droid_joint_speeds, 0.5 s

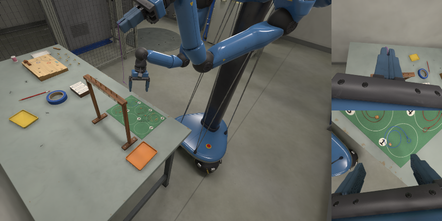R joints 11 6 110 6 -105 108, 496 -272 80, 20 7 -98, 88 -45 15, 94. L joints -26 59 101 -17 -97 -167, 704 -18 579, 89 -11 -45, -7 -99 10, 4. Torso joints 645. Camera 975 448 771, -50 -49 -71, -74 67 7

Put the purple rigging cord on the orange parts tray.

[0.00, 0.00, 0.00, 0.00, 0.00, 0.00, 0.00, 0.10, -0.06, 0.04, 0.01, -0.17, -0.06, 0.95, 0.000]
